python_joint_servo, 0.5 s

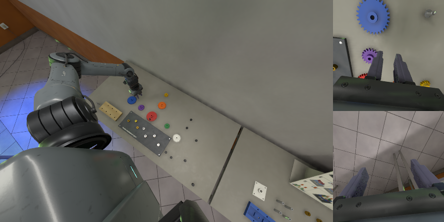R joints -37 91 -57 119 5 -28 88, 20 -440 95, 0 0 -100, 0 100 0, 94. L joints -9 75 -29 88 -52 -13 11, 275 557 95, 0 0 -100, 97 26 0, 27. Torso joints 621. Base. Head 54 69. Camera 193 45 928, 21 29 -93, 81 -59 0
right.servo_j([-0.646, 1.582, -1.003, 2.078, 0.089, -0.496, 1.535])
right.gripper.move(0.094)
left.servo_j([-0.151, 1.310, -0.507, 1.529, -0.901, -0.229, 0.190])
left.gripper.move(0.027)
torso.move(0.621)
base.move(0.000, 0.000, 0.000)
head.move(0.944, 1.201)

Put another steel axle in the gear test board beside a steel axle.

right.servo_j([-0.646, 1.583, -1.004, 2.078, 0.089, -0.496, 1.535])
left.servo_j([0.259, 1.116, -0.598, 0.894, -1.061, -0.158, -0.260])
head.move(0.941, 1.201)
